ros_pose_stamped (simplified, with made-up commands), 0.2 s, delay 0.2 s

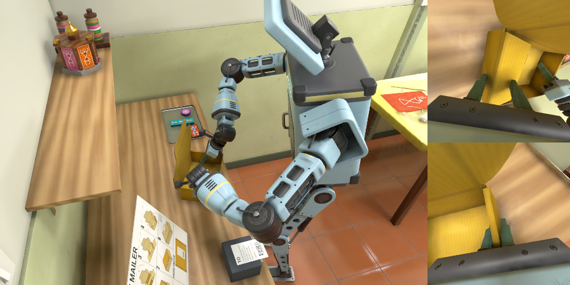R 452 -36 21, 51 -2 -86, -5 -100 -1, 11. L 426 185 74, 1 -46 -89, -3 -89 46, 50. Base. Camera 297 1010 1095, 7 -74 -67, -100 -9 0
right_pose: {position: {x: 0.4523, y: -0.0355, z: 0.0211}, orientation: {x: 0.964, y: -0.026, z: 0.264, w: 0.002}}
right_gripper: {position: 0.0106}
left_pose: {position: {x: 0.4261, y: 0.1854, z: 0.0736}, orientation: {x: 0.971, y: -0.011, z: 0.010, w: 0.239}}
left_gripper: {position: 0.0496}
base: {forward: 0.0000, left: 0.0000, turn_left: 0.000}

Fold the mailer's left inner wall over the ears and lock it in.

right_pose: {position: {x: 0.4540, y: -0.0398, z: 0.0087}, orientation: {x: 0.961, y: -0.025, z: 0.274, w: 0.004}}
left_pose: {position: {x: 0.4445, y: 0.1844, z: 0.0621}, orientation: {x: 0.991, y: -0.016, z: 0.068, w: 0.115}}
left_gripper: {position: 0.0407}
base: {forward: 0.0001, left: 0.0000, turn_left: 0.000}
